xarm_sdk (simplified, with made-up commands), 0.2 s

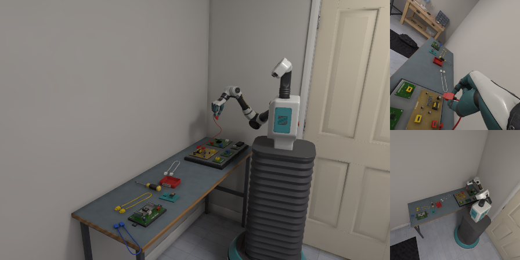R 471 -223 332, 17 16 -97, 43 88 22, 5, tips 17 33 124, 16 61 125, 6 45 62, -10 43 56, -22 42 51. Base. Camera -52 1759 888, 31 -90 -31, -94 -33 1
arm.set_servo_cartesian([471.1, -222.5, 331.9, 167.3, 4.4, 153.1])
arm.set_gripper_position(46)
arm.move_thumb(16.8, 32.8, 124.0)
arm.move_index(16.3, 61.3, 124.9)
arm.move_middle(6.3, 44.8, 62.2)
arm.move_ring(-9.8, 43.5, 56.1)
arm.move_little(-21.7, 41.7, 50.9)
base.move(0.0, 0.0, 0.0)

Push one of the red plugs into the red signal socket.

arm.set_servo_cartesian([480.4, -258.9, 287.9, 168.6, 8.4, 157.5])
arm.set_gripper_position(0)
arm.move_thumb(17.9, 45.8, 119.9)
arm.move_index(18.1, 47.2, 119.8)
arm.move_middle(6.3, 44.1, 63.0)
arm.move_ring(-10.0, 43.3, 55.3)
arm.move_little(-21.6, 42.1, 50.4)
base.move(0.0, -0.1, 0.0)
